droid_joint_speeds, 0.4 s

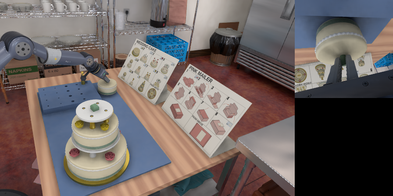R joints -22 67 41 1 31 -1, 795 303 864, 60 24 -77, -38 93 0, 12. Torso joints 450. Base. Camera 410 -829 1502, 44 72 -53, 88 -47 9

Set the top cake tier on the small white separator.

[0.01, -0.26, -0.13, 0.00, 0.39, 0.00, 1.00, 0.000, 0.000, 0.000, 0.000]
